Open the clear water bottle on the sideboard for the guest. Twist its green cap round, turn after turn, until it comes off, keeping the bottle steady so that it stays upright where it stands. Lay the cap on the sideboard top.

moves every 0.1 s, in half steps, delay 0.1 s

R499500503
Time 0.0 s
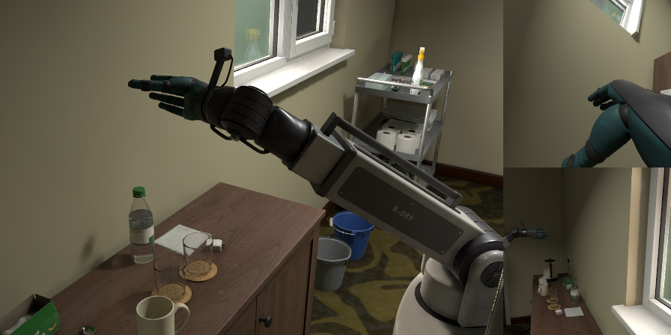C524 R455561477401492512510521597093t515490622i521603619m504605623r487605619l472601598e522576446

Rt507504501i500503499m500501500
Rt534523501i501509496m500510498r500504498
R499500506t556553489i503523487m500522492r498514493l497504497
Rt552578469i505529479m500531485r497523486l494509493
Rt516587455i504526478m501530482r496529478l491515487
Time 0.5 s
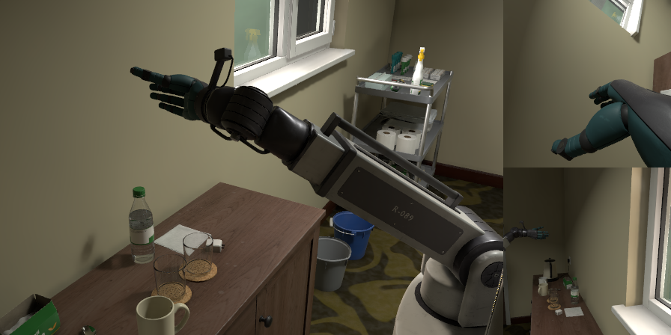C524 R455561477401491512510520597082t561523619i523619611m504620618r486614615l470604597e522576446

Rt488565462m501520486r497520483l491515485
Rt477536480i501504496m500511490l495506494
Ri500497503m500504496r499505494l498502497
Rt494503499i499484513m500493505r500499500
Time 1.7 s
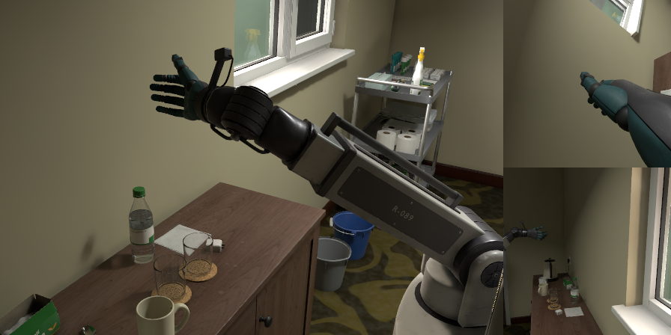C524 R455561477401491512510520597000t564596579i523590610m505596617r486588611l467579597e522576446

R498494508502502503500
R498482515508504509500
R498470523516504514500
R497460525522504519500
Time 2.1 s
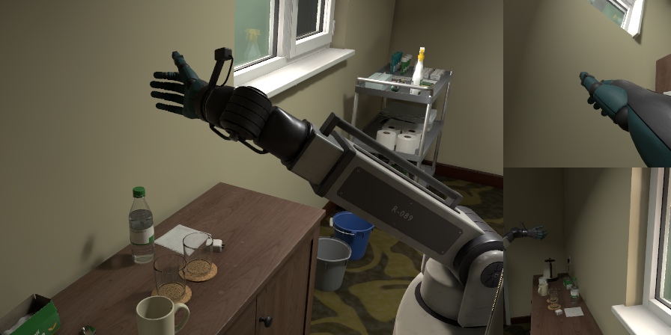C524 R455558479402487513511517598000t564596580i523589610m505593616r487587611l468577596e521577448

R497454525529504524500
R497448521535502525500
R493448511541500524500
R488454503547496522500
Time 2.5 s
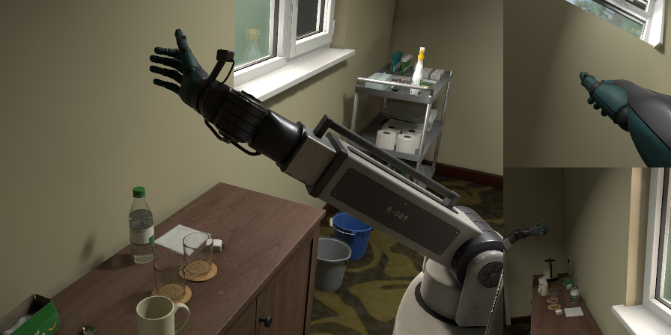C524 R455549482405471511512499599000t564596580i523589610m505593616r487587611l468577596e519579451

R480468491553490516500
R472486482555486505500
R464510477556482495500
R454538479553482483500
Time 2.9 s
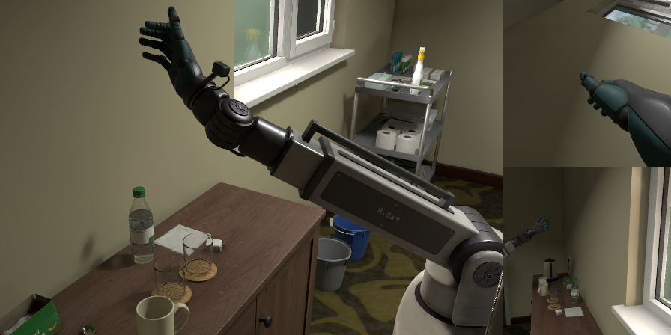C524 R450541479408462489506459591000t564596580i524589610m505593616r487587611l468577596e515586461

R445568488550484471500
R440596502547488458500
R441618523539494449500
R449634546533502444500
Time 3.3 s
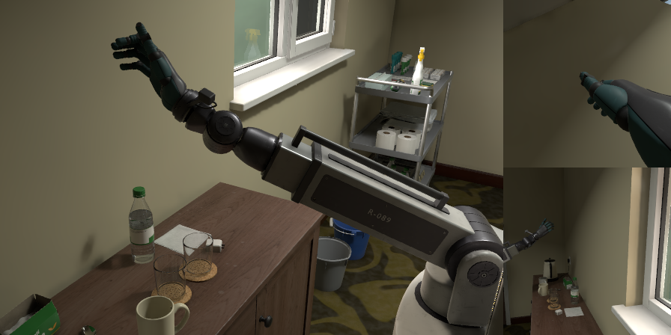C524 R440554476405486471487433573000t564596580i523589610m505593616r487587611l468577596e512592469

R462642567526508441500
R476640586519516441500
R490634601514524444500
R504618604513528449500
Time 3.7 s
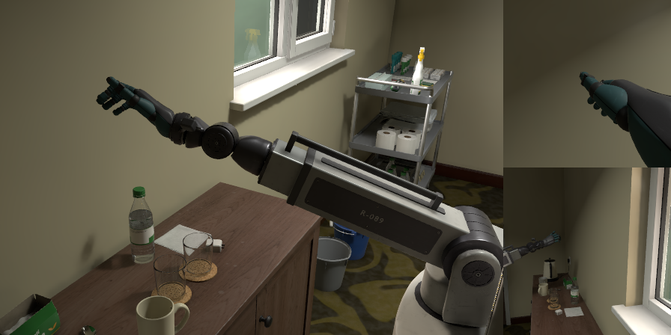C524 R431585488408531477462431562000t564596580i523589610m505593616r487587611l468577596e511599480

R512602601510530456500
R520582591508528464500
R521564579508524471500
R520546561505520478500
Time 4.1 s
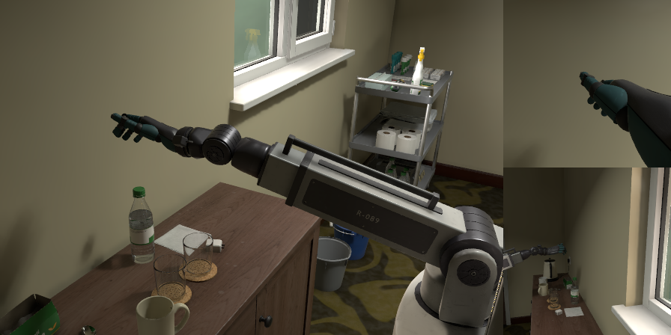C524 R435610511421561499454441566000t564596580i523589610m505593616r487587611l468577596e512604489

R515528543503516486500
R509514522502510492500
hold
R499500503
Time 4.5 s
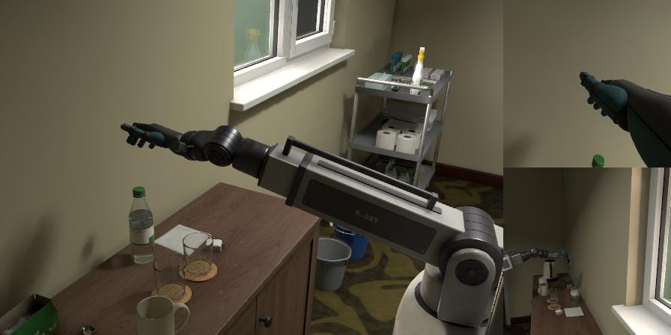C524 R438615518427568507455444570000t564596580i523589610m505593616r487587611l468577596e512605490

hold
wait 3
R498500504
hold
hold
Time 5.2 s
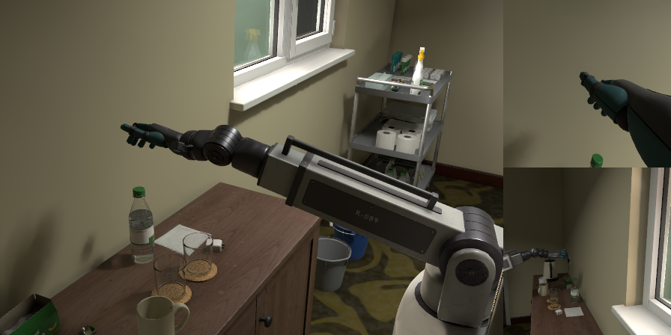C524 R438615518427568507455444569000t564596580i523589610m505593616r487587611l468577596e512605490

hold
R499506510501506497500
R495512518502514492500
R490518525501522487500
R490522532501528483500
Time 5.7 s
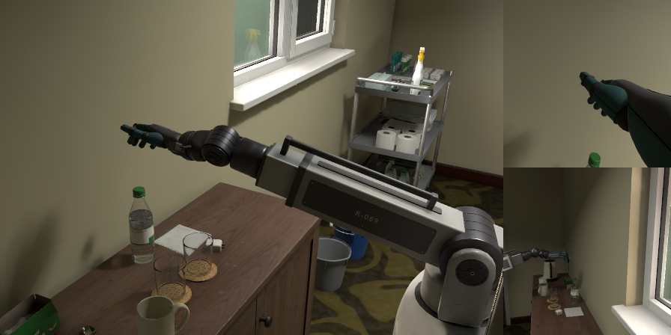C524 R437617521430571512457445572000t564596580i523589610m505593616r487587611l468577596e508605489

R489524535501530483500
R489524535501530483500
R489526535503532482500
R489526535503532482500
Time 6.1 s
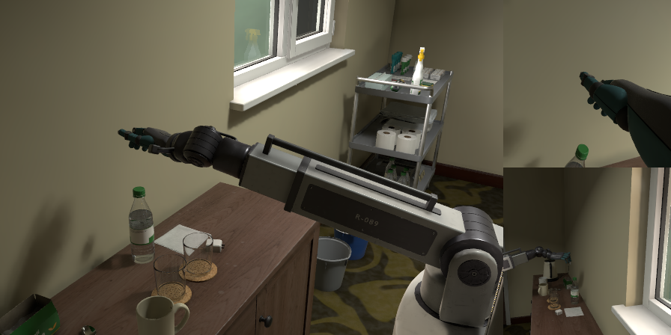C524 R436623528444578526467450580000t564596580i523589610m505593616r487587611l468577596e497604488

R489528535501530483500
R489530535501530483500
R489532535503530482500
R488532534502530480500
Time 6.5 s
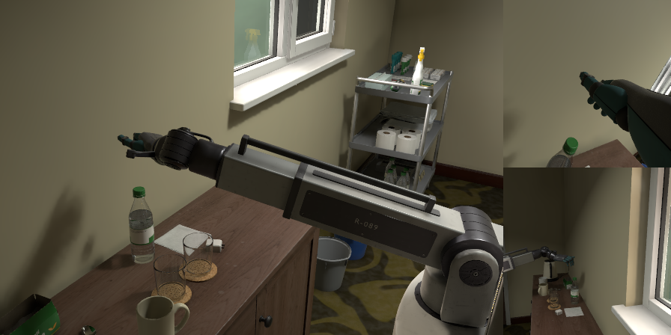C524 R434629536461584538480452586000t564596580i523589610m505593616r487587611l468577596e484606488

R487536536500530481500
R487538536501530483500
R487540536503530482500
R489540535503530482500
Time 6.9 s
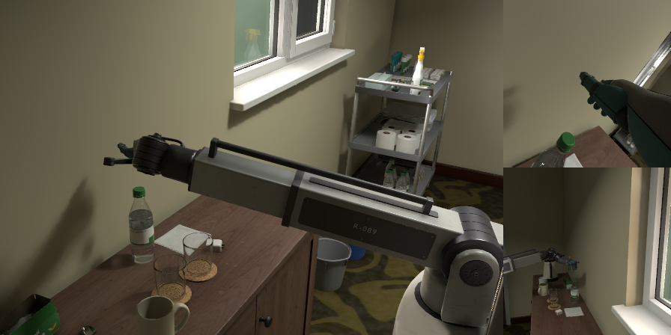C524 R433636542479587544491454588000t564596580i523589610m505593616r487587611l468577596e473609490

R490538532502526485500
R491530527501522487500
R493522519499516491500
R495514515498510494500
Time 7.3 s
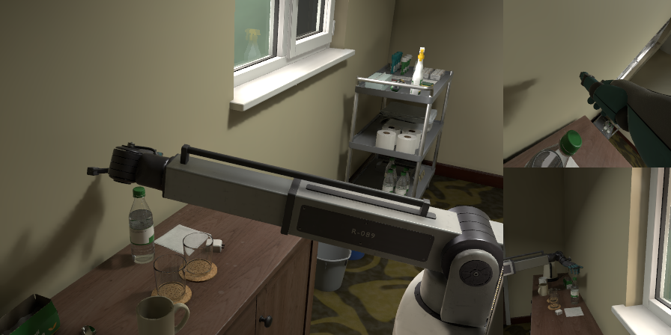C524 R431644549498588547503453588000t564596580i523589610m505593616r487587611l468577596e459615494

R498506508500506496500
R500502504
hold
hold
